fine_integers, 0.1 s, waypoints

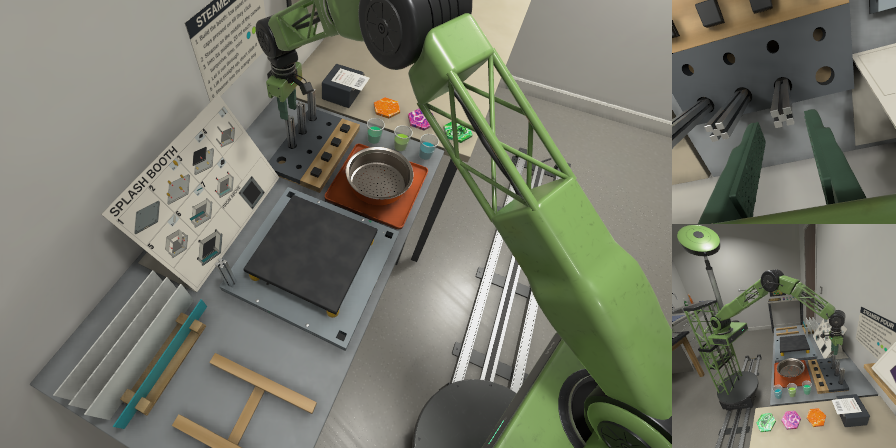R 1058 -161 159, 0 0 -100, -32 95 0, 38. Base. Camera 365 386 938, 36 -40 -84, -72 -69 2
105833,-16114,15865,5098,-30982,-46,3825,0,0,0

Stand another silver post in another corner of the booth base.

105828,-16114,14742,4845,-31021,-42,3825,7,8,6
